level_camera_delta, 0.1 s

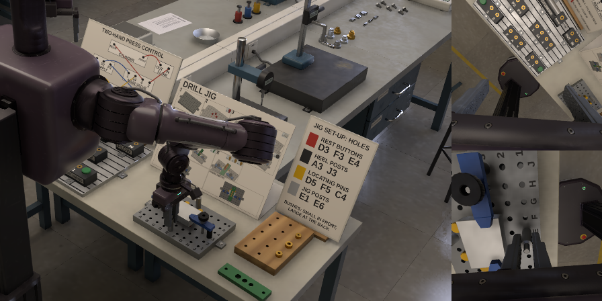R -52 1216 1411, 0 100 0, -60 0 -80, 15. L -411 820 1695, 0 100 0, 99 0 14, 110. Base. Camera 1274, 5 57 82, 100 -8 0

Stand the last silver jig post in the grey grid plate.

R500501500500500500510 L500500500500500500500 B500500500
